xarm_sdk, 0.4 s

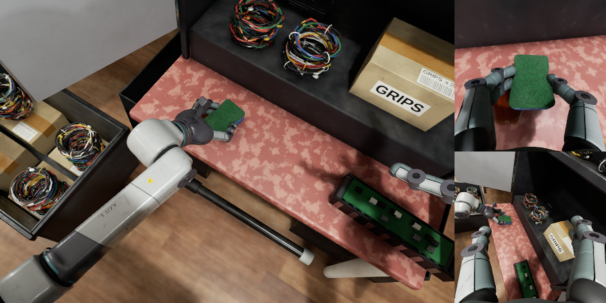R 678 -149 880, 52 75 -41, 85 -40 35, 126, tips 0 -75 146, 12 74 147, -12 74 147. L 745 187 509, 82 -19 -54, -23 -97 0, 50, tips 0 36 146, 12 -31 146, -12 -33 147. Camera 388 12 1174, 39 16 -91, 52 -85 8
right.set_servo_cartesian([678.5, -149.3, 879.8, 139.7, -57.1, 100.4])
right.set_gripper_position(850)
right.move_thumb(0.0, -74.9, 145.6)
right.move_index(11.5, 73.6, 146.7)
right.move_middle(-11.5, 73.6, 146.7)
left.set_servo_cartesian([744.7, 187.1, 509.0, 179.7, -57.0, -12.9])
left.set_gripper_position(339)
left.move_thumb(0.0, 35.7, 145.8)
left.move_index(11.5, -30.6, 146.5)
left.move_middle(-11.5, -32.7, 146.8)

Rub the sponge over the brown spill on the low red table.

right.set_servo_cartesian([678.4, -149.4, 879.8, 139.6, -57.1, 100.5])
left.set_servo_cartesian([744.9, 190.7, 497.8, 179.7, -57.0, -12.9])
left.set_gripper_position(234)
left.move_thumb(0.0, 33.0, 145.6)
left.move_index(11.5, -29.5, 146.2)
left.move_middle(-11.5, -29.1, 146.6)
